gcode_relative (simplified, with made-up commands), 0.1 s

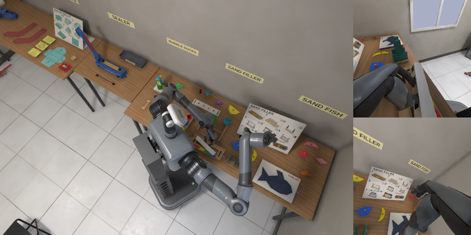R 492 -290 520, 0 0 -100, 100 0 0, 96, tips 17 -13 122, 29 106 123, 6 107 125, -18 107 121. L 337 -9 74, -53 -11 -84, -42 90 15, 7, tips 16 -30 123, 25 -63 125, 6 -45 63, -14 -43 57. Base. Camera -134 -493 1798, 20 42 -89, 86 -50 -5

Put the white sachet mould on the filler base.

T2 G91 G1 X-0.2 Y-0.7 Z-0.3 A1.4 B-3.4 C0.4 S0.0
